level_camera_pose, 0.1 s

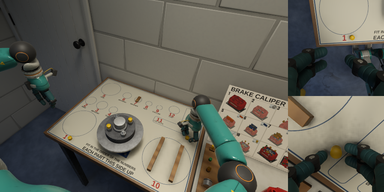R 258 689 461, 0 100 -2, -34 2 94, 27, tips 0 -22 145, 12 21 146, -12 22 146. L -387 500 485, 1 100 0, 85 -1 -53, 27, tips 0 23 145, 12 -21 146, -12 -22 147. Base. Camera 710, 3 67 74, 100 -5 0
R565672365500600498466502594027t500500500i500500500m500500500 L403625371501600500585499447027t500500500i500500500m500500500 B500500500

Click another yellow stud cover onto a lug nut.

R564674365500600498466502594018t500504500i500496500m500496500 L403625371501600500585499447028
